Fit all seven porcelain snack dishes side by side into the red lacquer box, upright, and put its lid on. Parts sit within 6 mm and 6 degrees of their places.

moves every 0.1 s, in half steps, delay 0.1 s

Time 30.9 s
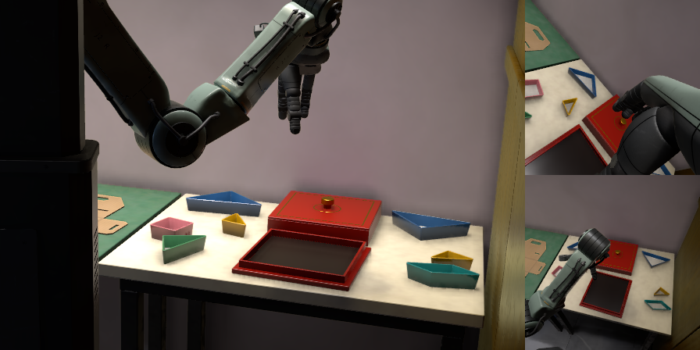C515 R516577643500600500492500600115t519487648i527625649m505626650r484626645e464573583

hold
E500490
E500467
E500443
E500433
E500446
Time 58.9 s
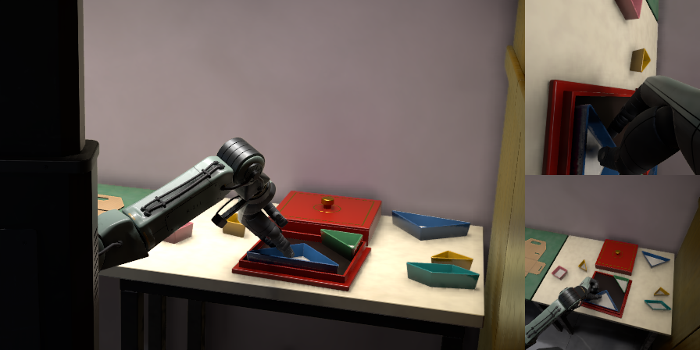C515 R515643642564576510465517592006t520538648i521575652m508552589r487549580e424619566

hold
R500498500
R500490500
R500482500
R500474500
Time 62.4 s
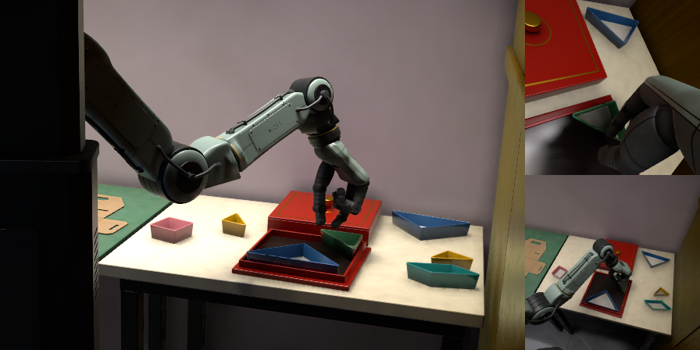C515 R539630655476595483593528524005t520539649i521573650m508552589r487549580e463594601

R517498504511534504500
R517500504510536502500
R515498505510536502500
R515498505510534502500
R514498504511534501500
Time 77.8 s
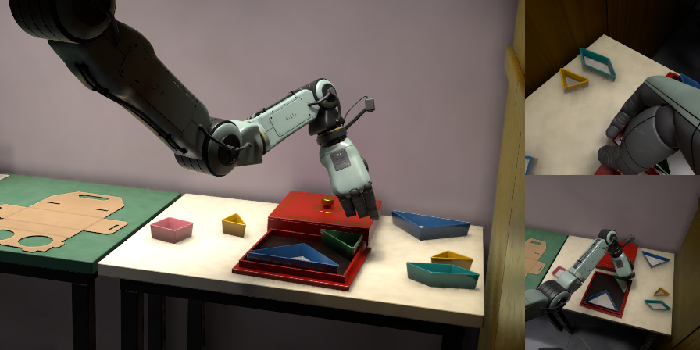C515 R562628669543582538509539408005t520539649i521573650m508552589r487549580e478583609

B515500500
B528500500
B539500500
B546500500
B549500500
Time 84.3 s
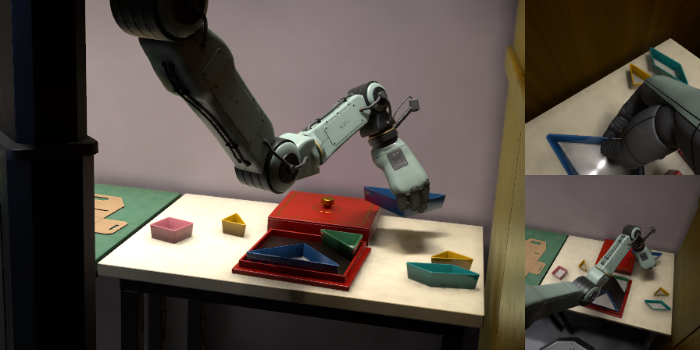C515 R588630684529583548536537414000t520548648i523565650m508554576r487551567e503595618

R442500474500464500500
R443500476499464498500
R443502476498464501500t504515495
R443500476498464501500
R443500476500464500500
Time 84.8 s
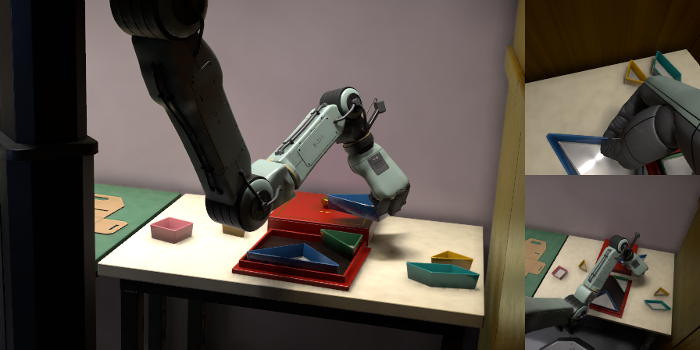C515 R570630677511583554564536432000t520548648i523565650m508554576r487551567e492608603

R442500474500464500500
R442500474500466500500
R443500476500466500500
R443500476500464500500
R443500476500464500500
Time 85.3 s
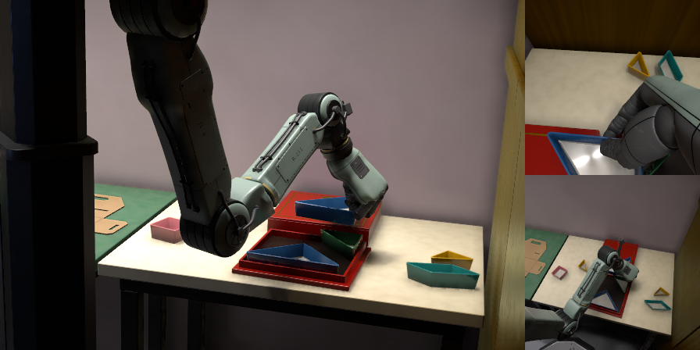C515 R553630670493583555583535457000t521548648i523565650m508554576r487551567e482615591

R443500476500464500500
R442500477500464500500
R442500477498464501500
R442500477497464500500
R443500478500464500500
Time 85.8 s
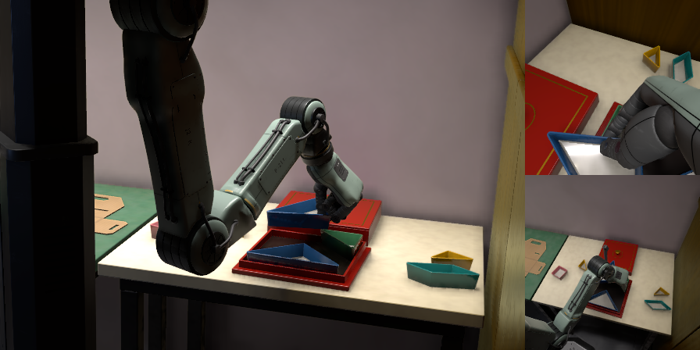C515 R536630663476584548593534488000t521548648i523565650m508554576r487551567e473619579

R443500478500464500500
R453506481500470500500
R465514484500478500500
R481512492501488502500
hold
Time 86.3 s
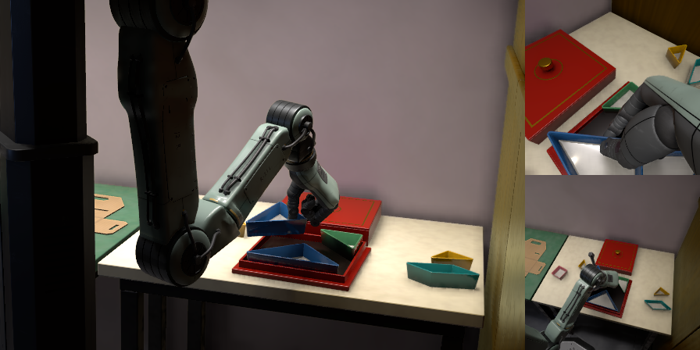C515 R522632657464585539593532516000t521548648i523565650m508554576r487551567e466620571

R500502500
hold
hold
R502502499500494497500
R503508500504488495500
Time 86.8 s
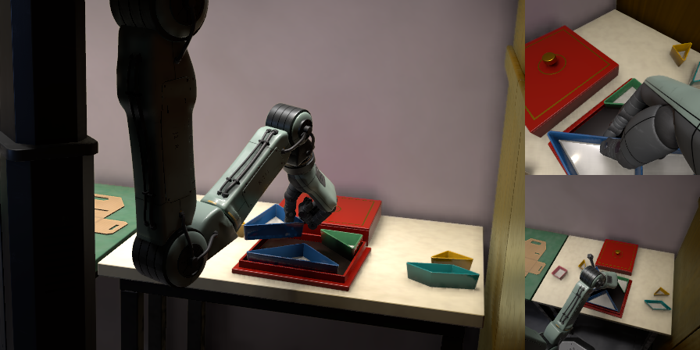C515 R521632657463584539593533518000t521548648i523565650m508554576r487551567e465620570

R501518502
R500524500502496499500
R500528500
R502530499
R498526497
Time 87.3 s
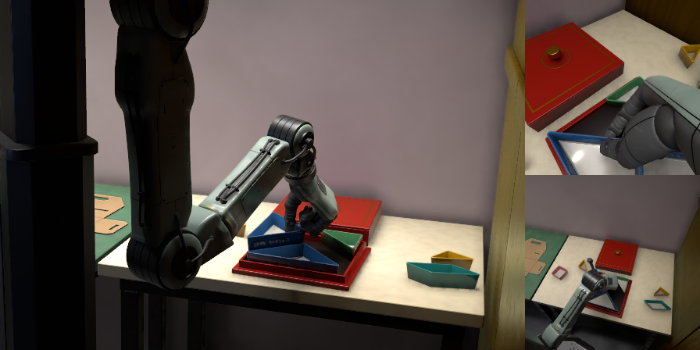C515 R521638657462585538592530524000t521548648i523565650m508554576r487551567e463620568

R496520495
R498516497
R499510498
R499504498
hold
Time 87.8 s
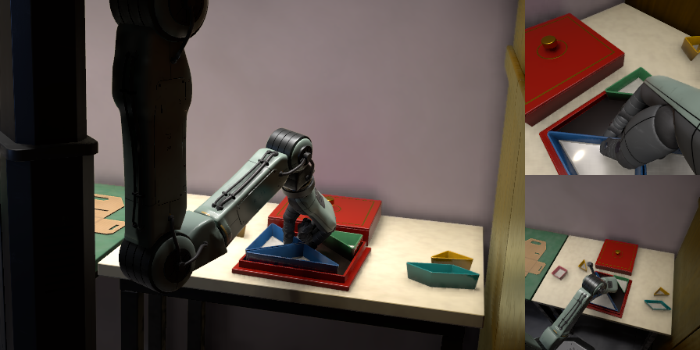C515 R521643656462585538592530524000t521548648i523565650m508554576r487551567e461620565

R500500500500502500500
R500500500
hold
Rt503513495i501487495
Rt501505498i500495498
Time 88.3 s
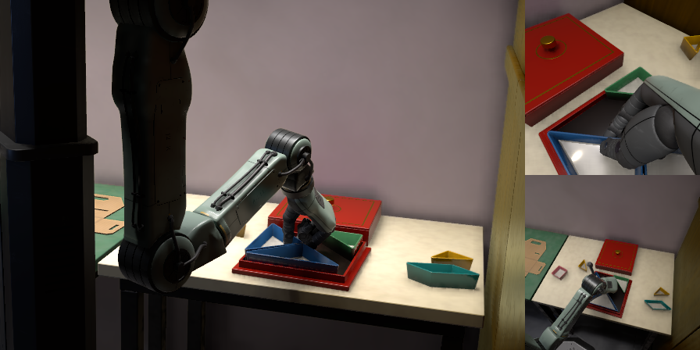C515 R521643656463585538592530524000t521548648i523565650m508554576r487551567e460620565

Rt500499500i501500500
Ri501501500
hold
Rt501500500i500501500
Rt501498500i500502500
Rt500493500i499507500m500499503r500499502
Rt499492500i498508500m500498508r500499506
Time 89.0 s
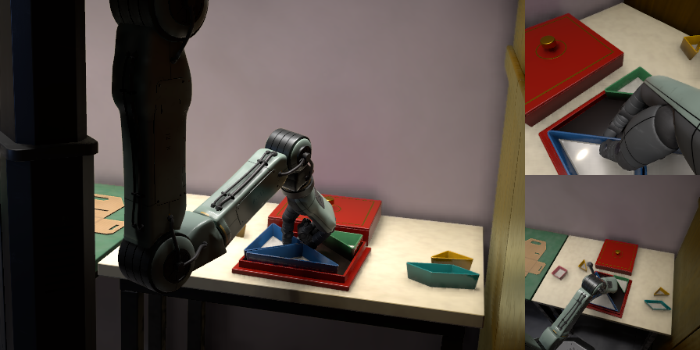C515 R521643656463585538592530524000t521546649i523567650m508554576r487551567e460620565

Rt499495500i498505500m500497506r500497508
Rm500497506r500498508
Rm500499504r500499506
Rm500500503r500500504
R500494500m500500503r500500504
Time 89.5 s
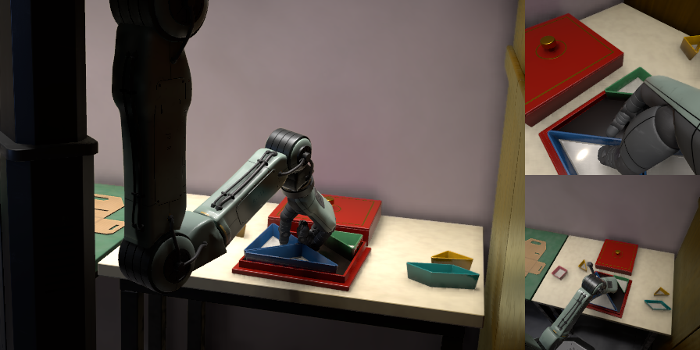C515 R521643656463585538592530524004t520539649i521574650m508550584r487548577e460620565

R500482500m500500503r500500504
R500472500m500501502r500500502
R500466500m500501502r500500499
R514464499495496496500m500501501
R534470499489492493500m500501501
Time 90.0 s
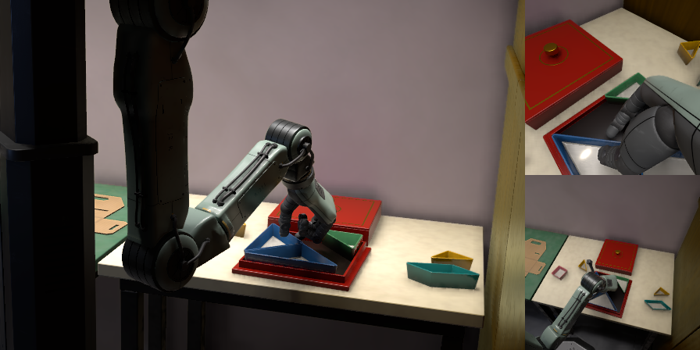C515 R521638656463585538592530524005t520539649i521574650m508551588r487548581e462620567

R560478499486486488500
R579486497479482483500
R588492495477482480500
R588496495476482478500
R586500494477482477500
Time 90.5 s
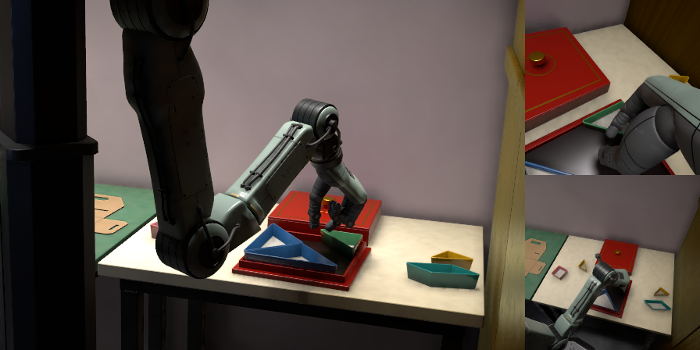C515 R538632655471594520592522532005t520539649i521574650m508552589r487548580e475618579

R588500495479484476500
R588500495479486476500
R589500494478486474500
R589502494478484474500
R588502495479484473500
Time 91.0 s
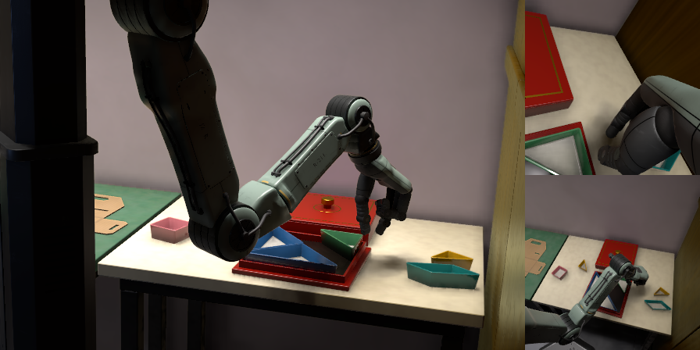C515 R564633652490599495590511543005t520539649i521574650m508552589r487548580e488614588

R589502494481486472500
R591504493480488470500
R591506493481488469500
R588508493482488471500
R574514494485490474500
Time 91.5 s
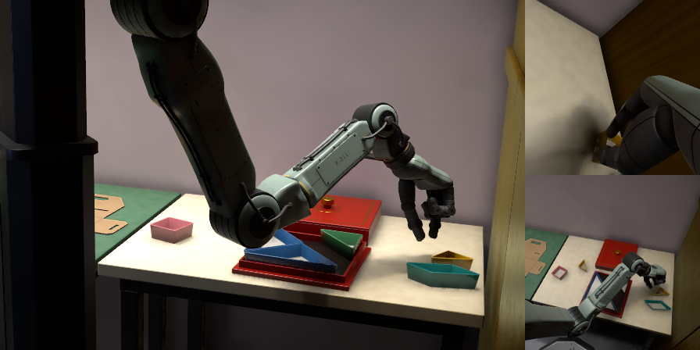C515 R591633649517595475585499553005t520539649i521574650m508552589r487548580e496610593

R555520496491494479500
R532516498495496486500
hold
hold
R498502501502500499500
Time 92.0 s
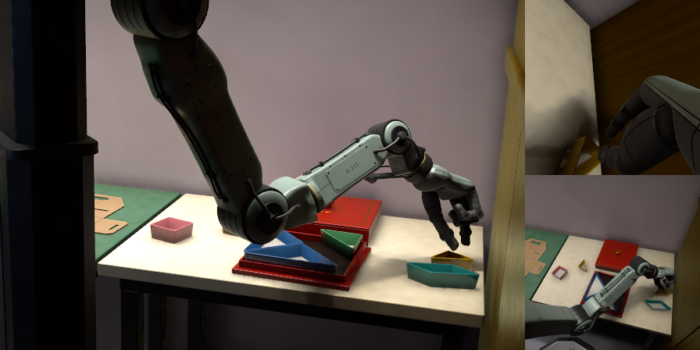C515 R604636648532589468581492558005t520539649i521574650m508552589r487548580e498609594

R498502501i500498500
R499516498t500504500i501495500
R500534500502500499500i501494500
R500538500t500504500i501494500
R497530500t499504500i500494500
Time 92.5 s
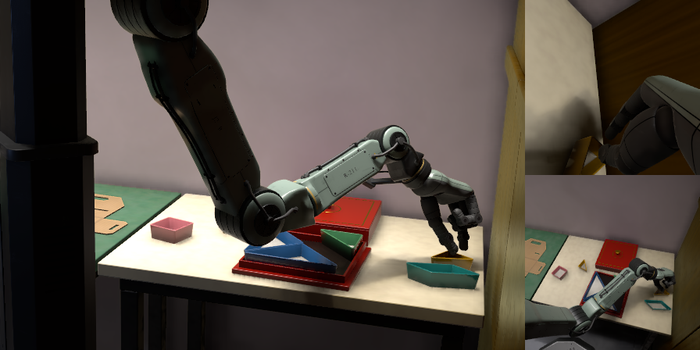C515 R604640648533589469581491558000t520542649i522570651m508552589r487548580e497609593

R497518500t499504500i500494500
R500506500t500504500
Rt501500500
Rt501504499i501494498r500500499
Rt501508497i502490496m500500497r500500497
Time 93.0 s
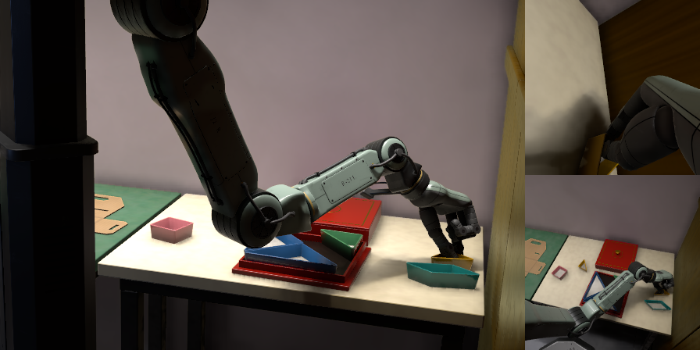C515 R604644648533589469581491558000t519545649i522564651m508552589r487548580e496610593

Rt501512496i502488496m500500496r500500496
hold
Rm500500496r500500497
Rm500500496r500500497
R500490500m500500496r500500497
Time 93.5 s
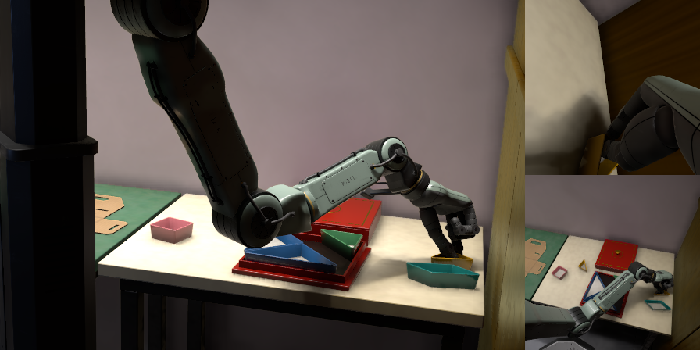C515 R604644648533589469581491558000t519546648i522562650m508552585r487548575e496610593

R500476500m500500496r500501497
R500464500m500500496r500501497
R500458500
R489452499500494500500m500501497r500501497
R472452494500486500500
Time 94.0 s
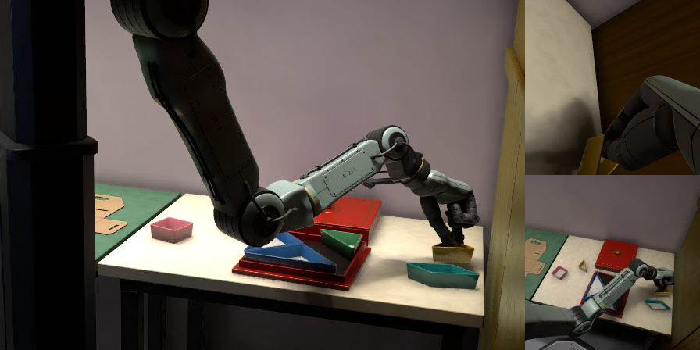C515 R604637648533589469581490558000t519546648i522562650m508553578r487549571e497609593

R455464487500476500500
R442478484500468500500m500501499r500502498
R437490483500464500500
R435498485500464503500
R435502485500464503500
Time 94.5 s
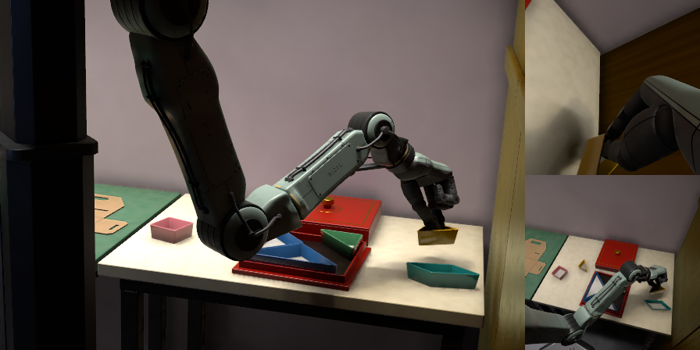C515 R591628645540589479564489576000t519546648i522562650m508554576r487552567e489614586

R435502485500462500500
R435502482500462500500
R435500482500464503500
R437502483500464503500
R437502483501462502500
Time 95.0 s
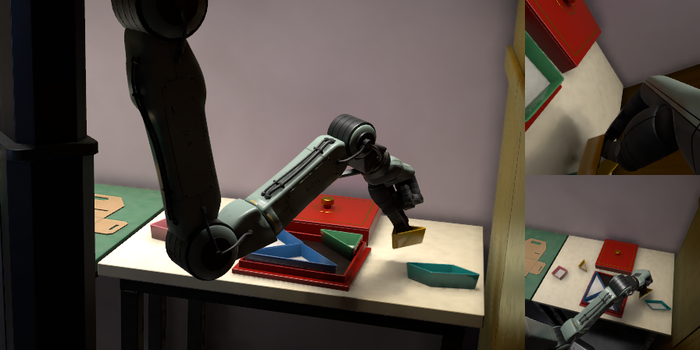C515 R573628641545589494533490594000t519546648i522562650m508554576r487552567e477619575

R437502483501462502500
R437502483498464501500
R437502483498464501500
R437502483500462503500
R437502483500462503500
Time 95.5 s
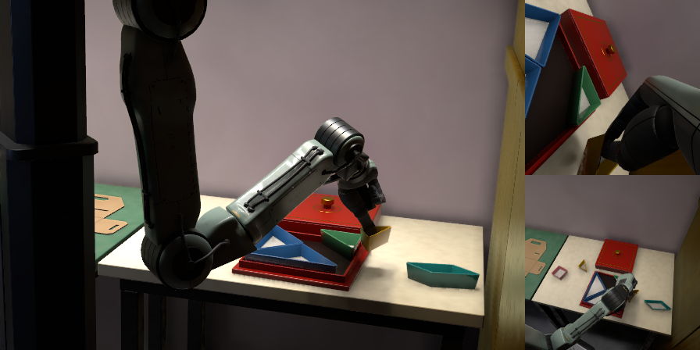C515 R555628637545589510498490599000t519546648i522562650m508554576r487552567e467620568

R437504483500464503500
R449508486500470503500
R463516491498478501500
R479514496498486501500
R493506498
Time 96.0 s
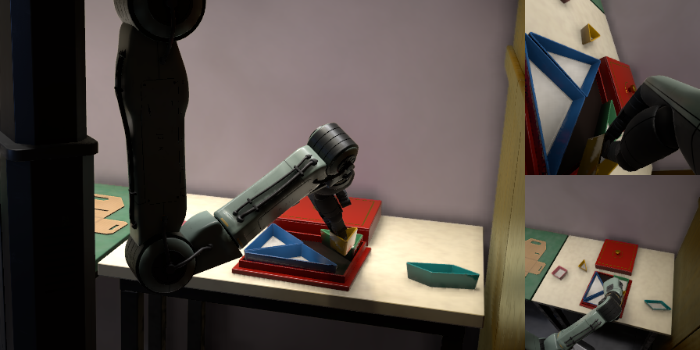C515 R540630634540589522469490595000t519546648i522562650m508554576r487552567e461620565

R499502498501500502500
R500500500
R500502500
R500514500497502502500
R500528500494502505500
